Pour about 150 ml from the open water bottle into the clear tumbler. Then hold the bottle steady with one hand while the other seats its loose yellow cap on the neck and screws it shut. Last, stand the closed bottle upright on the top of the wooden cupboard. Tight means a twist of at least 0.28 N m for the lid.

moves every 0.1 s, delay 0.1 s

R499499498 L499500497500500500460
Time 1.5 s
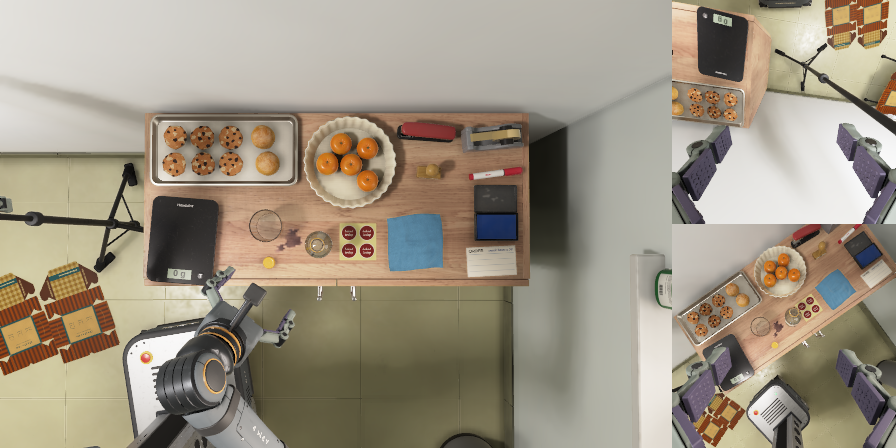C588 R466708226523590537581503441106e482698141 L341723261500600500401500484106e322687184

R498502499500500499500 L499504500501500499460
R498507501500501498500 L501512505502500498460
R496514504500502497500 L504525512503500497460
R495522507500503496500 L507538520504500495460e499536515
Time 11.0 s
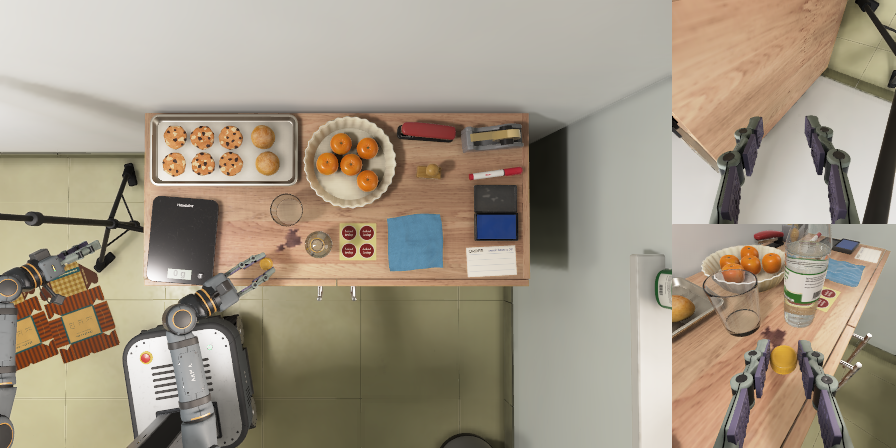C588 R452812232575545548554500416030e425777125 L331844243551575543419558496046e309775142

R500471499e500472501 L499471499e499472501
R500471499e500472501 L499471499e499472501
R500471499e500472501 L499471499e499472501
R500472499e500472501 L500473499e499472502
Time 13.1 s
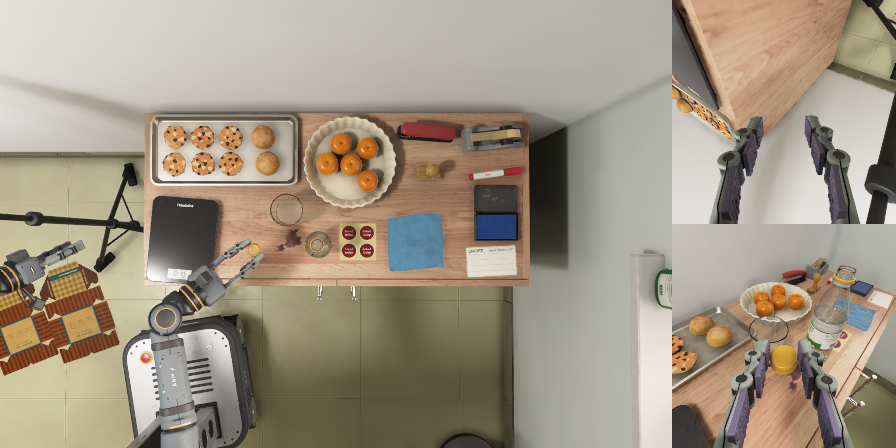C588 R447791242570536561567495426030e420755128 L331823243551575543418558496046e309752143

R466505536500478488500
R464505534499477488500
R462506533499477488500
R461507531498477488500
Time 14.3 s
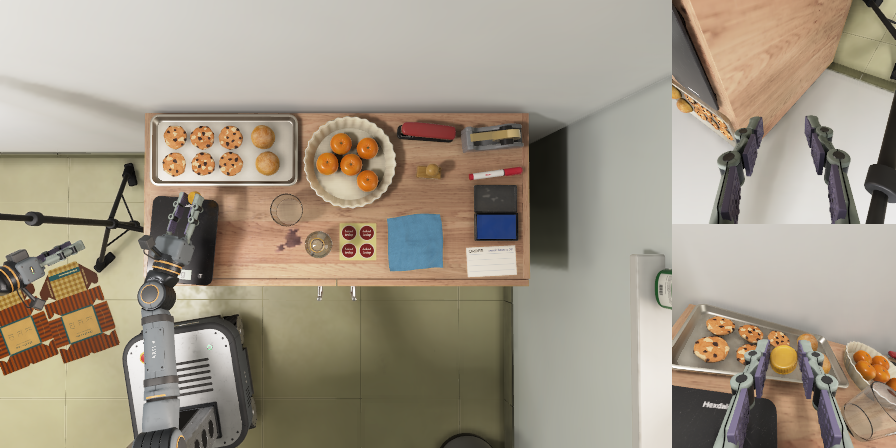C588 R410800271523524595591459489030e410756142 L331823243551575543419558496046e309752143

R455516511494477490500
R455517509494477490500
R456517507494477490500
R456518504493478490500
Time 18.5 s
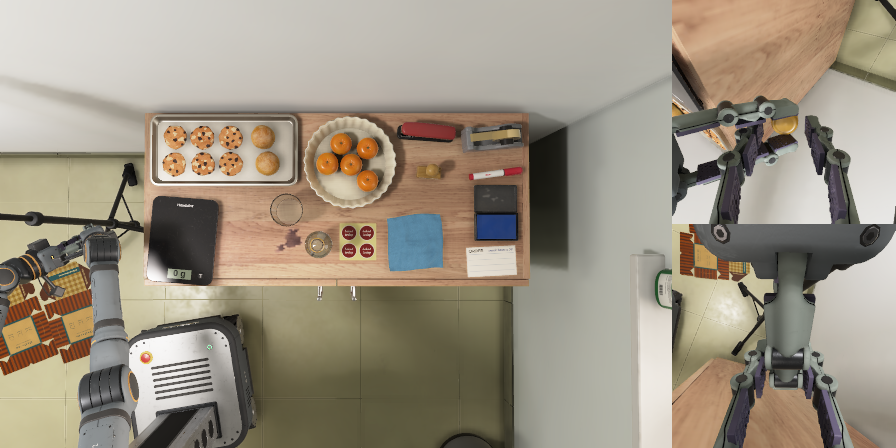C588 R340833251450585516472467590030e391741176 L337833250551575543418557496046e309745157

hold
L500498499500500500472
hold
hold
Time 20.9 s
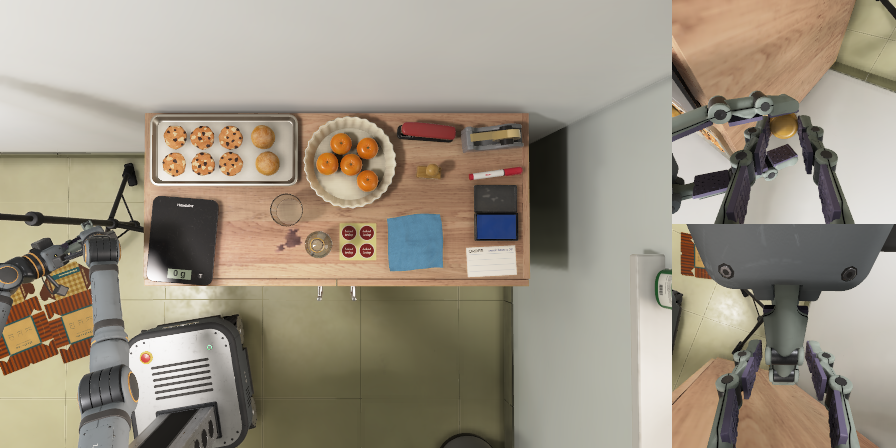C588 R340833250450585516472467590048e391741176 L338834250551575543418557496030e309744159

R527500508501501500500 L487478483498501501500
R542500514501502501500 L481469473496501502500
R545496516502506504500 L477461462492501504500
R538492514503511507500 L474456453490502506500
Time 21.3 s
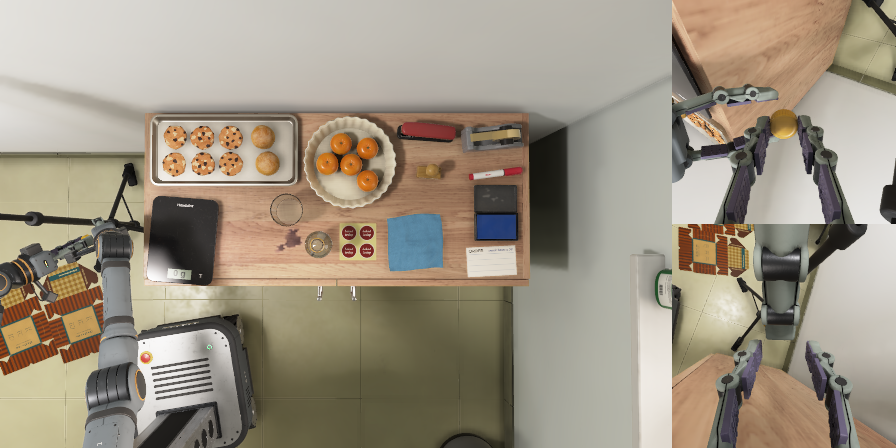C588 R348834254450585517473466590048e394742177 L334827245550577541417556495030e310749150

R527486510504516511500 L472454449488502507500
R519481506505519513500 L471453447487502507500
R518478502505520514537 L472454448487502507500
R520475499506521514500 L474457451488502507500
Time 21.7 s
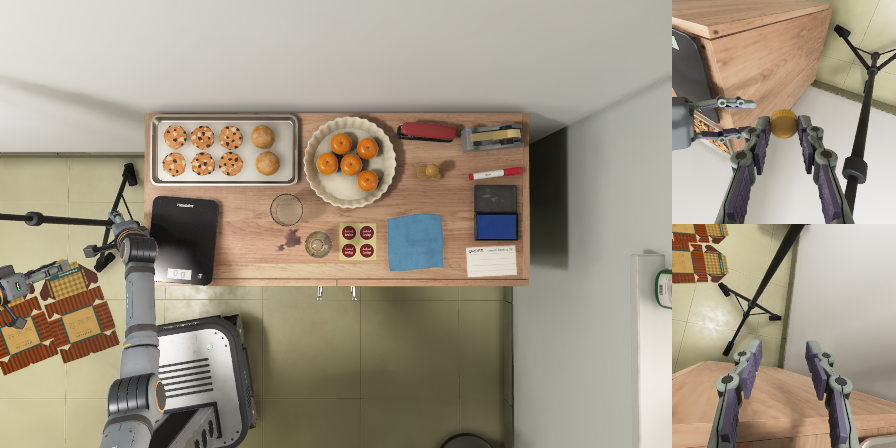C588 R358830257444578529493461592048e402747171 L325813230544584531413549490030e311754133

R524474496506521514500 L478463459489502506500
R529473494506521514500 L483472468492502505500
R534473491505521514500 L489481479492497502500
R538473489505521514500 L494490488491488498500
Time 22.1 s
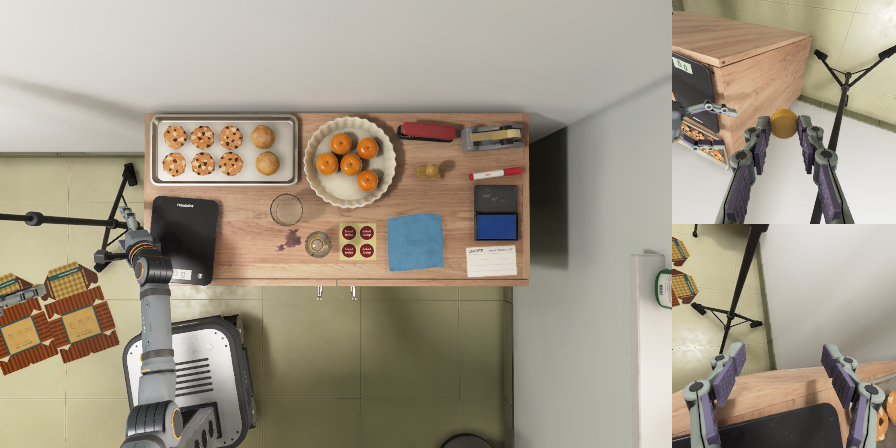C588 R366822256442567547520456588086e408753156 L318802217539590521410542487030e310755125

R542475487505521513500 L498495495487475495500
R546477486505522513500 L499498498483461492500
R549480486505522512500 L500499499479451490500
R551483485504523511500 L500499499477446489500
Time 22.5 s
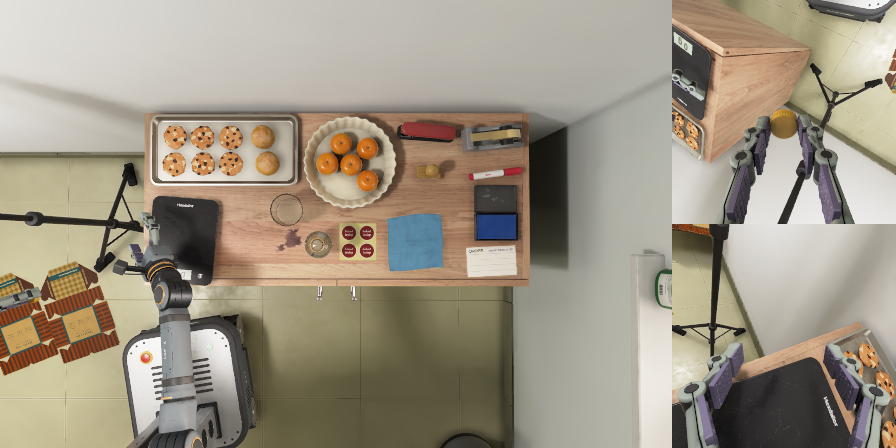C588 R379814252447556563546457578085e418755142 L317800215538591518421542456030e309755125

R552485486504524510500 L500499499477444488500
R553488486504524509500 L500499499476443488500
R554490487505524508500 L500500499476443488500
R554491487505524508500 L500500499476443488500
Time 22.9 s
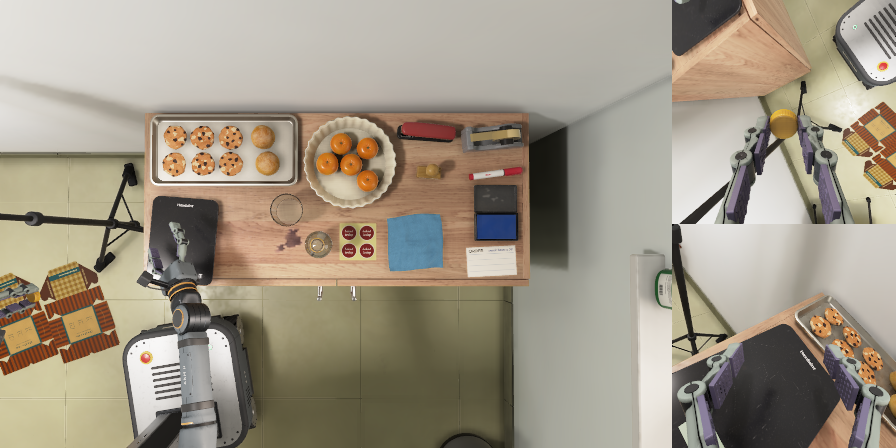C588 R396809248459548577569460561085e428753129 L317800215538590518469531410030e309755125

R555492487505524508500 L500499499476443489500
R555492487506524508500 L499499499476443489500
R556492487506524508500 L499499499476443488500
R557491486507524508500 L499499499476443488500
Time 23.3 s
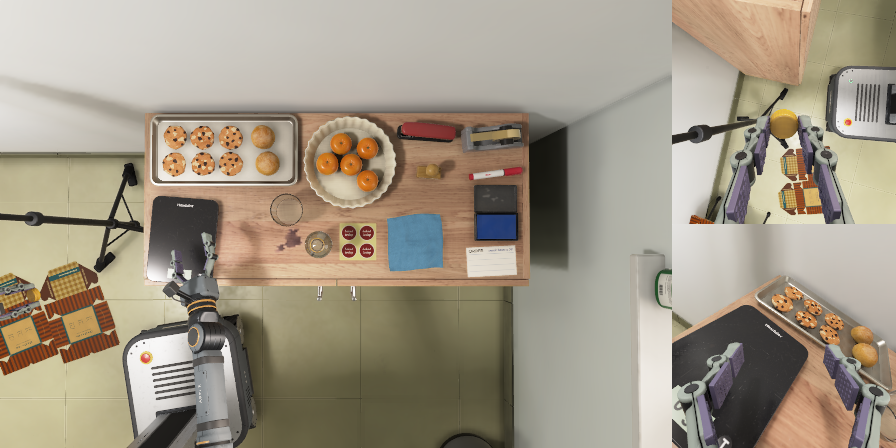C588 R413807244476541588585465539085e436750121 L317800215538591518532505405030e309755125

R558491486507524508500 L500499499476443488500
R559492485507524509500 L500499499476443488500
R560493485507524509500 L500499499478447490500
R561494484507524510500 L500499499482456491500
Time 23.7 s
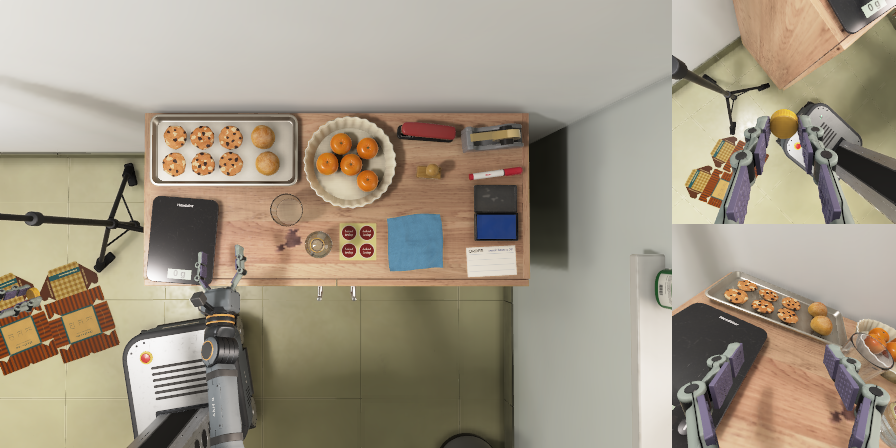C588 R431804239495533594595472514085e443746116 L317800215539590518580477445030e309755125

R562494484507524510500 L500499499487468494500
R562494484506524510500
R562495484506524509500 L499500499
R562495483507524509500 L499500499499497499500
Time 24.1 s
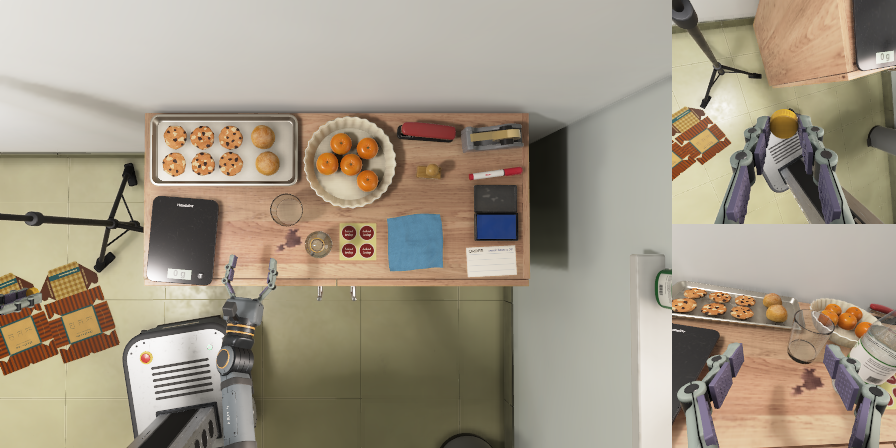C588 R451803235516527595598484489085e449741114 L317800215538591518592466479030e309755125

R561496483507523509500
R557496483508521508500 L499499499
R548496486507518506500
R537496488506515504500
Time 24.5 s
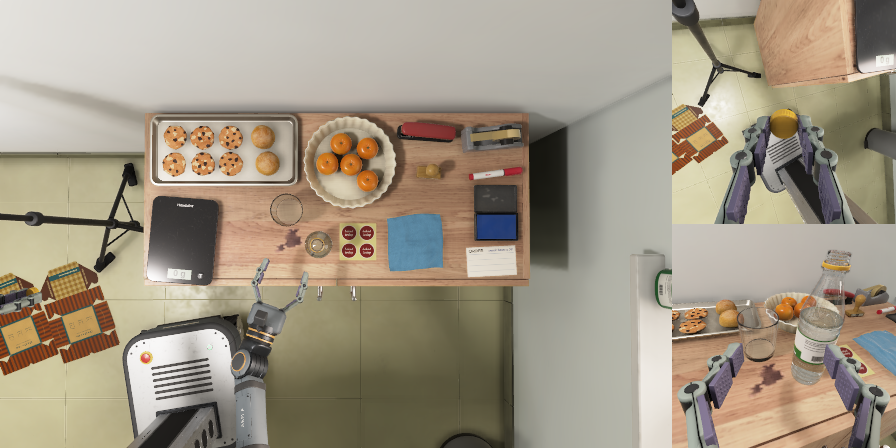C588 R469801230535523591594495465085e454738114 L317800215538590519592465481030e309755125

R525496492504510503500
hold
R506498497501503500500
hold
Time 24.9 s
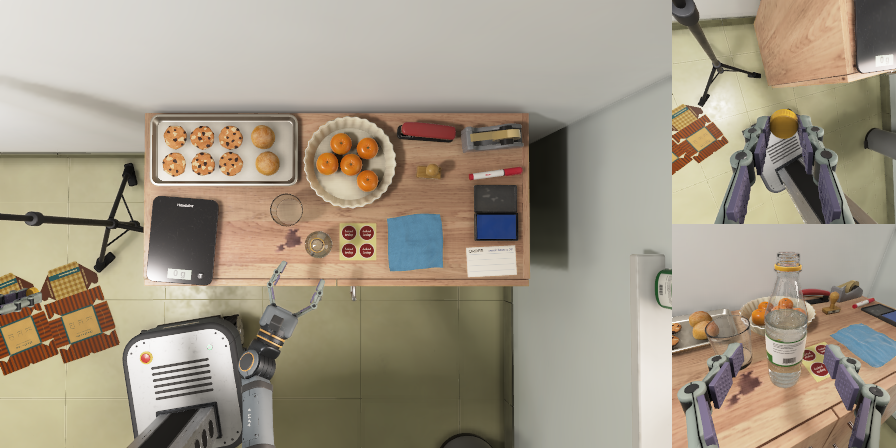C588 R477801227543521588590500456085e456737115 L317800215538590519592465481030e309755125

hold
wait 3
R499498499 L499500499
R498498499
L498500499
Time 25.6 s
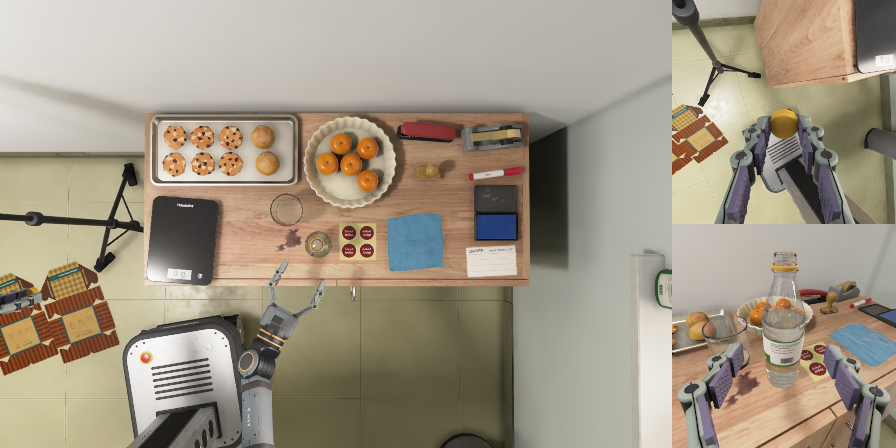C588 R478801227545521587589500455085e456737115 L317800215538590519592465480030e309755125

hold
hold
hold
hold
R502502505499500500500
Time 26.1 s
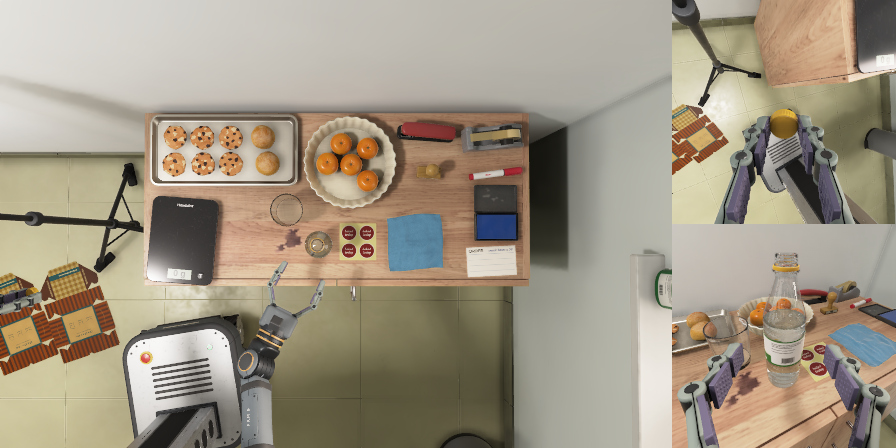C588 R477801227545521587589500455085e455737115 L317800215538590519592465480030e308755125

R506506511499500501500
R510512521498500501500
R514517529497500502500
R516518533496500502500
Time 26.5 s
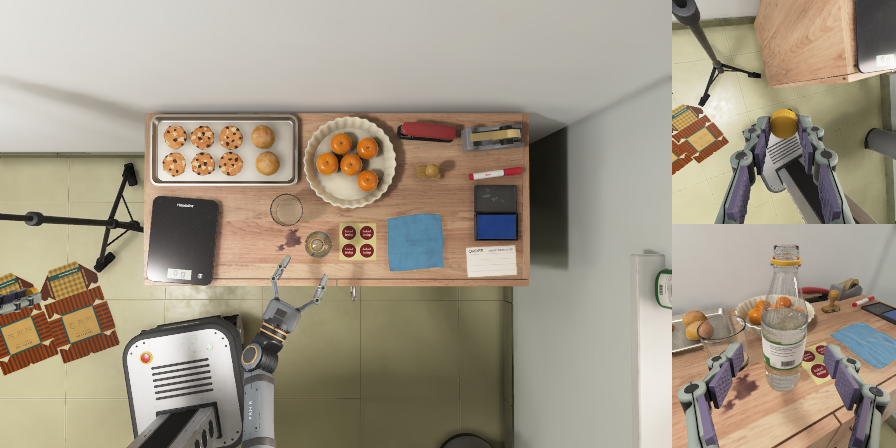C588 R480803232544522587589500455085e455739118 L317800215538590519592465480030e308755125

R516516533
R513512527
R510508520
R505504511
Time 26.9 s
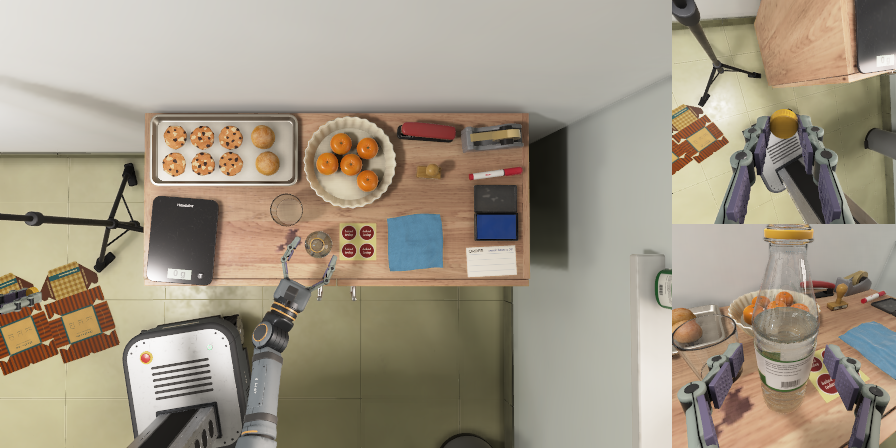C588 R485809242544525586589500455085e452743129 L317800215538590519592465480030e308755125

hold
hold
R500498499500500500470
hold
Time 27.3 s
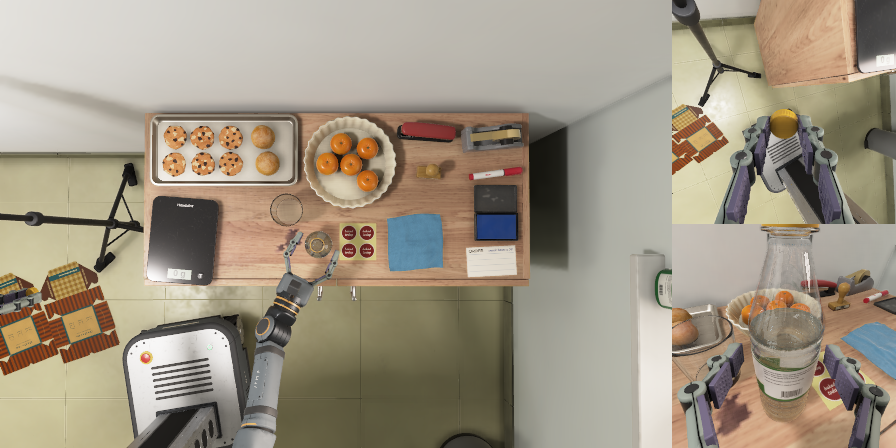C588 R486810244544525586589500455085e450744132 L317800215538590519592465480030e308755125

hold
hold
hold
R499499499
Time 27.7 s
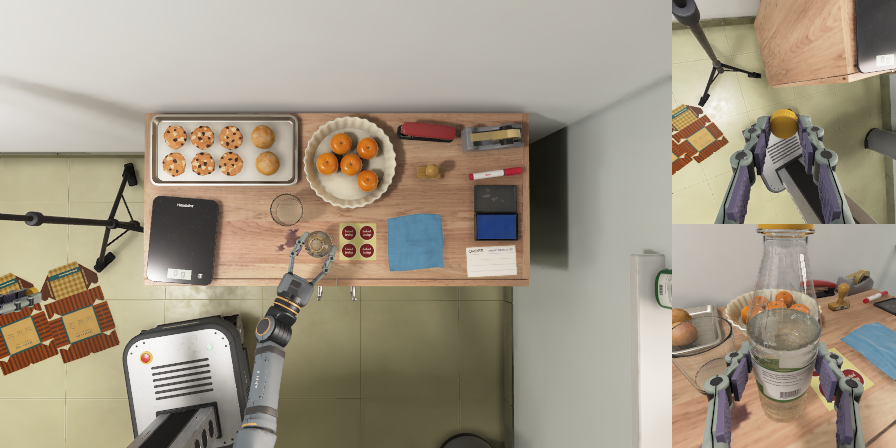C588 R486809244544525586589500455060e451744132 L317800215538590519592465480030e308755125

hold
hold
R499490500
R500481500499500500500
